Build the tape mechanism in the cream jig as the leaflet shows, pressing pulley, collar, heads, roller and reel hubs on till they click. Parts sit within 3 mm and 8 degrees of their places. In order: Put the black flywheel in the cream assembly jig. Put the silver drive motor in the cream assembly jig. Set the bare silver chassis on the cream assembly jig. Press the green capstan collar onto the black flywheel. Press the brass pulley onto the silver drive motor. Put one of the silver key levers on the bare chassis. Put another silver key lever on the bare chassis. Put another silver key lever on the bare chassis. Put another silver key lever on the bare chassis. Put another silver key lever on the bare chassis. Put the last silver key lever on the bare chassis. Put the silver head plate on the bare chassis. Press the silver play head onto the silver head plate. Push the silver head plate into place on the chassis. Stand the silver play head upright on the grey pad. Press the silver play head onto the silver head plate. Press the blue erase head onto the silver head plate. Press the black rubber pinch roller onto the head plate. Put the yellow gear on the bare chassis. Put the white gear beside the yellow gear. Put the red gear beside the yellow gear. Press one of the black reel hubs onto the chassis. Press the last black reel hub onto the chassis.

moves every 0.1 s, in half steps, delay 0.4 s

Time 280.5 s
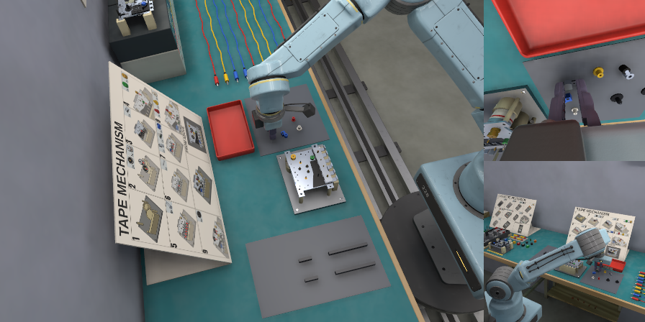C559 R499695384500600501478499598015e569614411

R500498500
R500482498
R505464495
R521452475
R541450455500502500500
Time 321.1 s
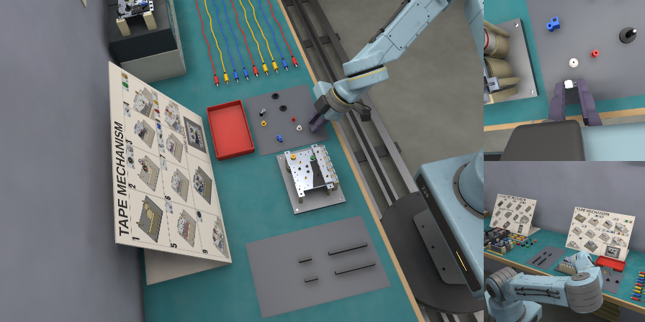C559 R525694387450586490481500598018e614626436

R500498498507502463500
R498500498505500474500
hold
R500500500501500496500
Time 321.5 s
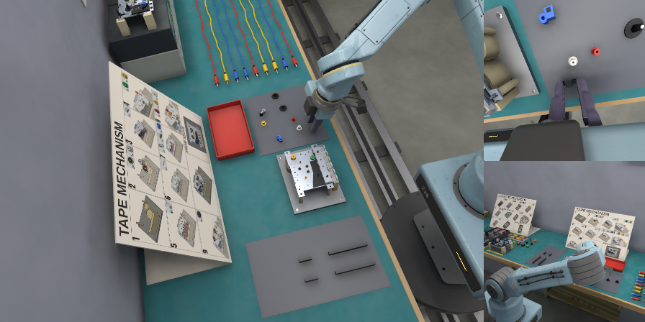C559 R525693387480598496483500598018e601615428

hold
hold
R500504500500498500500
R500508500500494500500
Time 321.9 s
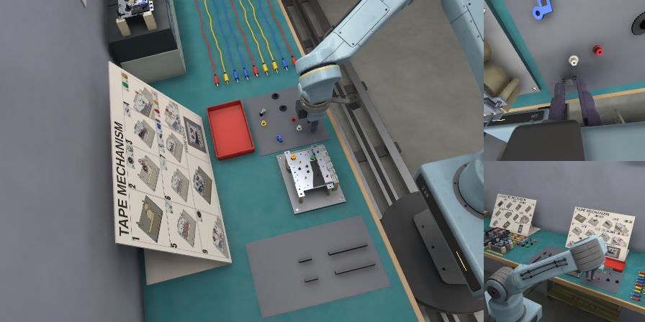C559 R525693386500600500483500599018e591611422

R498512500
R500512500
R500508502
R499504504
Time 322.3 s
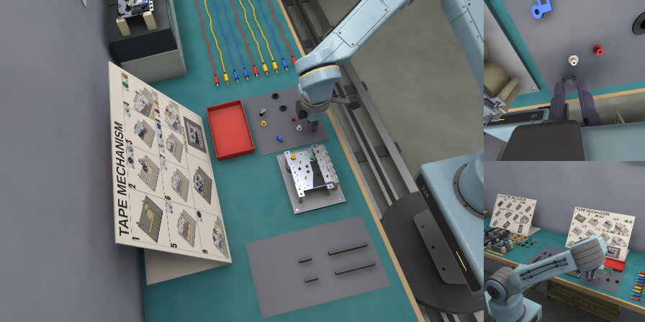C559 R525693387500600500482500598018e591612422

R497500504
hold
hold
R500500500500500500489
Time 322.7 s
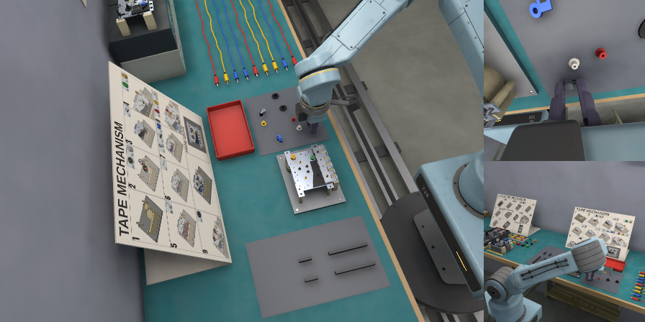C559 R525695387500600500481500598018e591613423

hold
hold
hold
hold
hold
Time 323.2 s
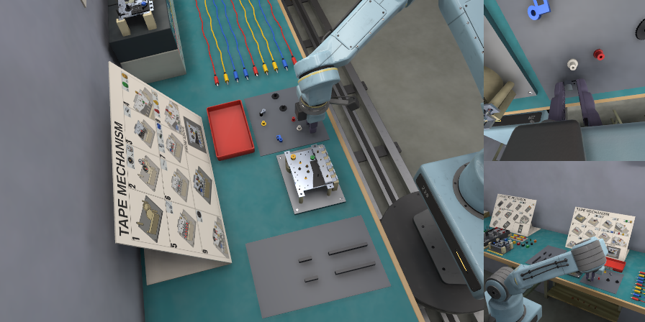C559 R525695387500600500481500598018e591613423

R500498500
R500484500
R501468496
R502452480e507474487
R501442462e502470480
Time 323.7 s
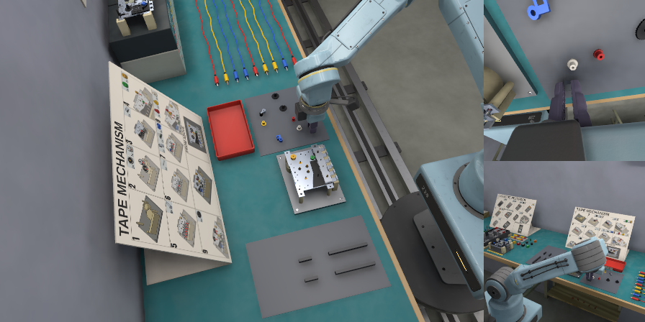C559 R525695387500600500481500598010e591613423

R502444437e491466472
R503452417e480468466
R503462407500500500500e470472464
R503474409500502500500e464480463
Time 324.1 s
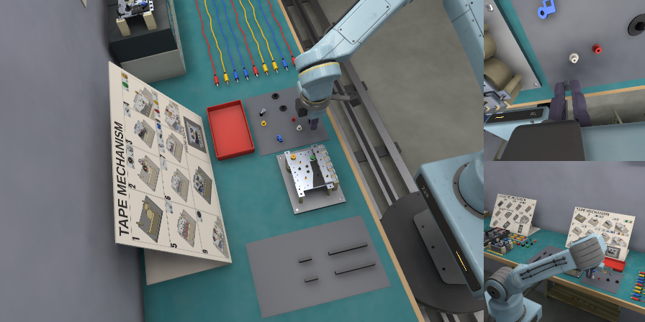C559 R525689385500600500481500598010e592609421

R501488419e463490469
R500500437e466498477
R502512458
R502520476
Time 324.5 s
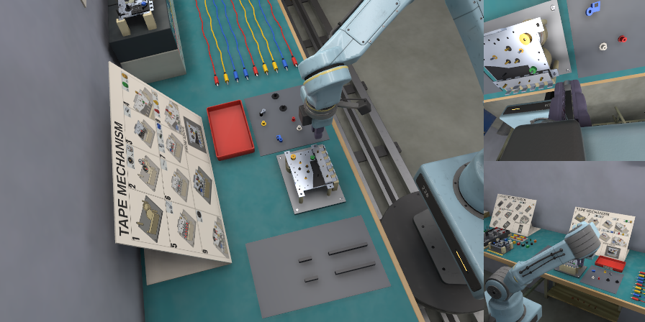C559 R525677366500600500481500598010e586601412

R500514490
R498504498
hold
hold
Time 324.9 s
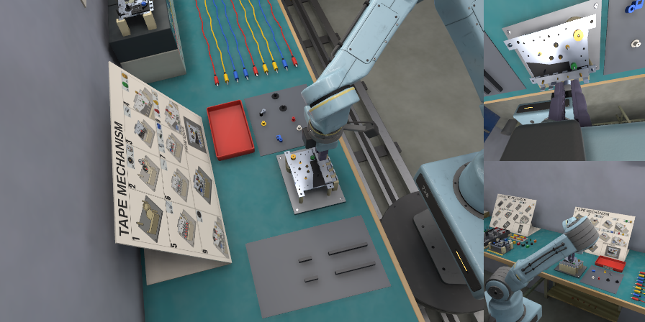C559 R525678355500600500482500598010e581601409

R500502500
R500506500500500498500
R500510500
R500510500
hold
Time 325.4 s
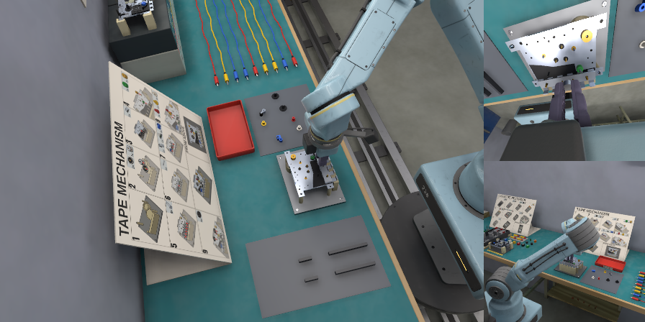C559 R525679353500600500482500598010e579602408

hold
hold
R500504500
R500506500
